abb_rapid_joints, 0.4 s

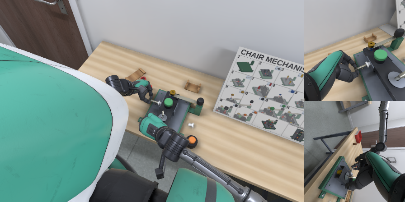R joints 31 55 -76 131 13 -40 -14, 331 -29 945, 61 1 -79, 0 100 0, 56, tips 15 -1 124, 15 96 125, 6 43 74, -10 40 66, -21 39 60. L joints 22 34 -49 97 21 -47 59, 474 64 870, -1 -38 -93, -100 -1 1, 3, tips 16 -35 124, 16 -60 125, 6 -45 62, -10 -43 56, -22 -42 51. Torso joints 397. Base. Camera 9 -166 1664, 49 23 -84, 41 -91 -1
T_ROB_R: MoveAbsJ [31.2,54.6,-76.0,131.1,12.9,-39.7,-14.0], vmax, fine, tool0;
T_ROB_R: g_MoveTo 55.9;
T_ROB_R: Set_thumb [15.2,-1.5,124.1];
T_ROB_R: Set_index [14.6,95.6,125.4];
T_ROB_R: Set_middle [6.4,43.4,74.1];
T_ROB_R: Set_ring [-10.0,40.4,65.9];
T_ROB_R: Set_little [-21.2,39.5,59.7];
T_ROB_L: MoveAbsJ [21.7,33.5,-49.3,96.8,21.5,-47.2,59.0], vmax, fine, tool0;
T_ROB_L: g_MoveTo 2.5;
T_ROB_L: Set_thumb [16.1,-35.1,123.8];
T_ROB_L: Set_index [16.1,-60.1,125.1];
T_ROB_L: Set_middle [6.3,-45.2,62.4];
T_ROB_L: Set_ring [-10.0,-43.2,55.7];
T_ROB_L: Set_little [-21.9,-41.7,50.8];
Set_torso [397.0];
Set_base [0.0,0.0,0.0];

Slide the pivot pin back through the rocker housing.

T_ROB_R: g_MoveTo 56.0;
T_ROB_R: Set_thumb [15.4,-1.5,124.1];
T_ROB_R: Set_index [14.8,96.3,125.4];
T_ROB_R: Set_middle [6.7,43.5,73.3];
T_ROB_R: Set_ring [-10.0,40.3,65.1];
T_ROB_R: Set_little [-21.7,39.5,59.3];
T_ROB_L: MoveAbsJ [22.1,32.3,-49.5,95.9,20.9,-47.4,59.2], vmax, fine, tool0;
T_ROB_L: g_MoveTo 0.0;
T_ROB_L: Set_thumb [18.1,-51.0,118.0];
T_ROB_L: Set_index [18.5,-44.1,119.1];
T_ROB_L: Set_middle [6.3,-45.2,62.3];
T_ROB_L: Set_ring [-10.1,-43.5,55.5];
T_ROB_L: Set_little [-21.5,-41.7,50.7];
Set_base [0.1,0.0,0.0];
